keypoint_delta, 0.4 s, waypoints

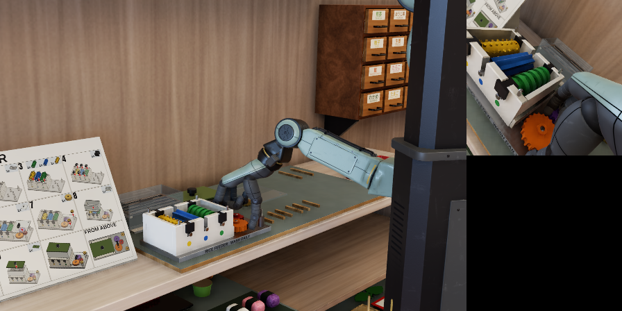R 11 531 1474, -6 99 -11, -91 -1 41, 43, tips 19 13 149, 20 98 150, 8 52 89, -13 48 79. Base. Camera 579, 0 24 97, 100 -1 0

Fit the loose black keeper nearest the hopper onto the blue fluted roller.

R500452500505500498496500502t500500500i500500500m500500500r500500500 B500500500
